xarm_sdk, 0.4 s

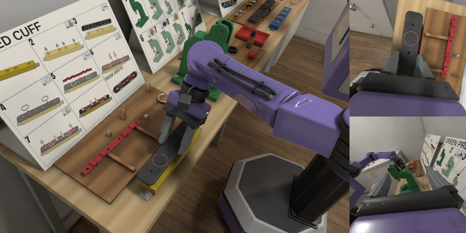R 562 -83 276, 2 100 -7, 98 -3 -22, 94. L 431 466 66, 7 48 -88, 99 -13 0, 45. Camera 303 858 574, 23 -67 -71, -91 -41 10
right.set_servo_cartesian([562.5, -83.4, 276.1, -108.0, -76.9, 16.6])
right.set_gripper_position(850)
left.set_servo_cartesian([430.9, 465.9, 65.7, 179.7, -28.7, 82.6])
left.set_gripper_position(411)

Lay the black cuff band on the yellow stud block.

right.set_servo_cartesian([562.9, -83.7, 275.9, -108.1, -76.9, 16.6])
left.set_servo_cartesian([424.6, 463.6, 54.5, 180.3, -28.5, 82.4])
left.set_gripper_position(321)
